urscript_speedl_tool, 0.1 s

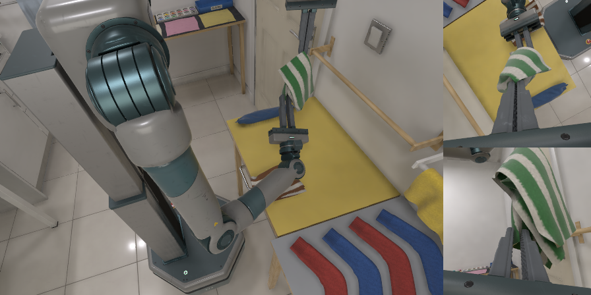R 174 594 696, 2 -43 90, 96 26 10, 13. L 214 419 718, -2 99 -14, -99 0 11, 2. Base. Camera 1641, -7 77 63, 100 9 0

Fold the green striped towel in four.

speedl(in_tool([0.000, 0.000, 0.000, 0.00, 0.00, 0.00]), a=5) # right
rq_move(230) # right
speedl(in_tool([0.000, 0.000, 0.000, 0.00, 0.00, 0.00]), a=5) # left
rq_move(247) # left
set_base([0.000, 0.000, 0.00])
